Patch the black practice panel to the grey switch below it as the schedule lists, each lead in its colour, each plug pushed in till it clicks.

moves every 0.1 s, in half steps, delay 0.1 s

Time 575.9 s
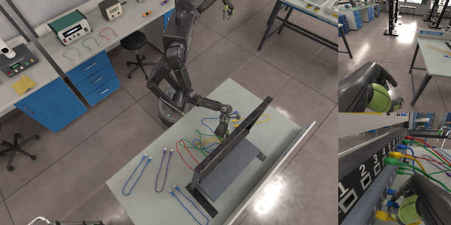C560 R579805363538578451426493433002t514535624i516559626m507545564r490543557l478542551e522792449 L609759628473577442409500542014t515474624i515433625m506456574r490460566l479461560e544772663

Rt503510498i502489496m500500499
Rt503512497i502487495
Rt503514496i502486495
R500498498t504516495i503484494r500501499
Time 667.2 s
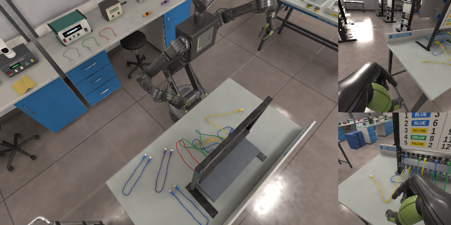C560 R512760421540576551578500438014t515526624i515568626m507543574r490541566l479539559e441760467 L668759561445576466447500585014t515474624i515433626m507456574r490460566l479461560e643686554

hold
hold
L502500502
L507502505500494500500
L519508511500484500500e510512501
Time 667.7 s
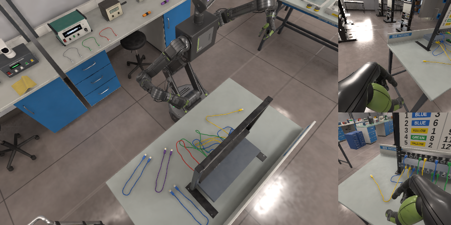C560 R512760421540576551578500438014t515526624i515568626m507543574r490541566l479539559e441760468 L669759561446576465446500584014t515474624i515433626m507456574r490460566l479461560e643686554

L533514519500472498500e516522500
L548518530501462496500e520530501
L558520541503452496500e524540502
L568518557503444494500e528548504
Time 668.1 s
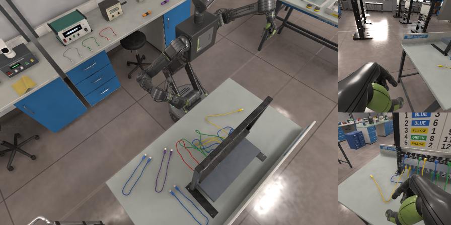C560 R512760421540576551578500438014t515526624i515568626m507543574r490541566l479539559e441760468 L679763567458578453425500566014t515474624i515433626m507456574r490460566l479461560e647693555

L574516570501440490500e529554506
L574510584502438486500e531558511
L573500594503438482500e528560512
L568488599503442478500e524558514
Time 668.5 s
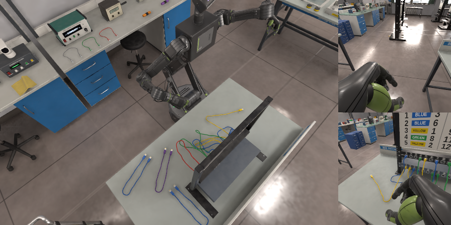C560 R513760421540576550578499438014t515526624i515568626m507543574r490541566l479539559e441760468 L697765583489580442404507527014t515474624i515433626m507456574r490460566l479461560e654705557

L559476602502446474500e522558517
R500498502 L550466597502454472500e519556519
L539460587502460474500e515550519
L529460573502468476500e512544516
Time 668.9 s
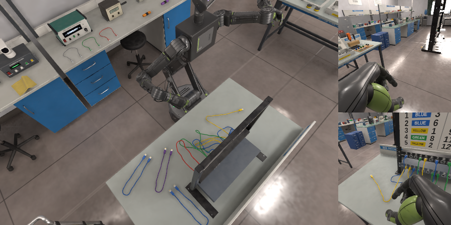C560 R513760421540576550578500438014t515526624i515568626m507543574r490541566l479539559e441760468 L710759603524580445403525494014t515474624i515433626m507456574r490460566l479461560e658717561

L520462558501476478500e508532513
L512468540503484482500e505526507
L507478523501490490500e503516507
L502490510
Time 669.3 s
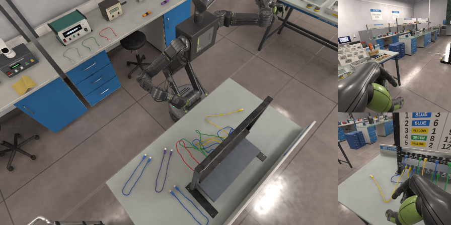C560 R513760421540576550578500438014t515526624i515568626m507543574r490541566l479539559e441760467 L713752613540577450408536482014t515474624i515433626m507456574r490460566l479461560e659722563

hold
L500498502500500498500
hold
hold
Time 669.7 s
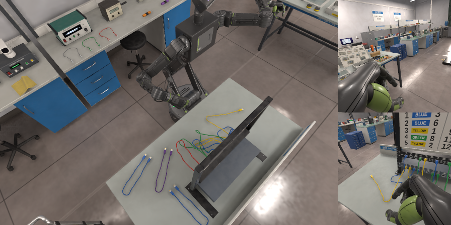C560 R513760421540576550578500438014t515526624i515568626m507543574r490541566l479539559e441760467 L714752613541576450409537482014t515474624i515433626m507456574r490460566l479461560e659722563

hold
L499500504500498500500
L500498510502496498500e502514502
L501496518505494497500e503524507
L502494527505494495500e504526511
L503492531507492493500e504532513
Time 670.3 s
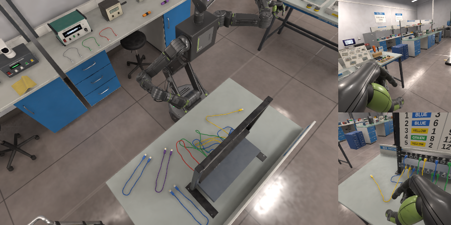C560 R513760421540576550578500438014t515526624i515568626m507543574r490541566l479539559e441760468 L714752616544577453410539479014t515474624i515433626m507456574r490460566l479461560e660726564

Re500502500 L503488535509490491500e502538510
L502486539509490491500e502546512
L502478541512490488500e501550518
L502474539514490486500e499554520
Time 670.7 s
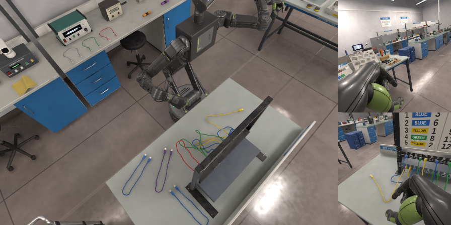C560 R513760421540576550578500438014t515526624i515568626m507543574r490541566l479539559e441760467 L715749624551577462414546476014t515474624i515433626m507456574r490460566l479461560e660736568

L500468538515492484500e498554528
L501462533515494484500e495558534
L502456527517498482500e492560539
L502452516519502481500e488562541
